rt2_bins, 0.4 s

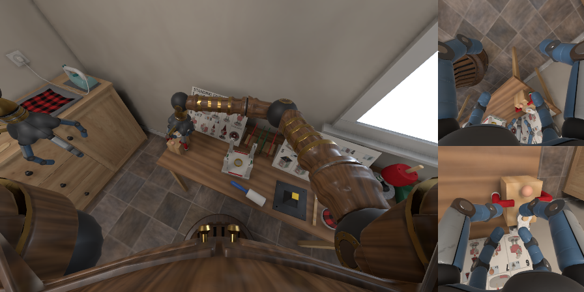R 635 230 169, 10 22 -97, 93 33 17, 46, tips 0 -33 179, 33 0 179, 0 33 179, -33 0 179. L 440 649 342, 0 0 -100, 45 89 0, 130, tips 0 75 179, 74 0 179, 0 -74 179, -75 0 179. Base. Head 0 57. Camera 106 5 869, 54 0 -84, 0 -100 0

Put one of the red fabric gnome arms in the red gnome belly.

0 126 129 94 129 128 129 194 128 128 128 128 128 128 128 128 128 128 128 128 128 128 128 128 128 128 85 128 128 128 128 128 128 128 128 128 128 128 128 128 128 128 128 128
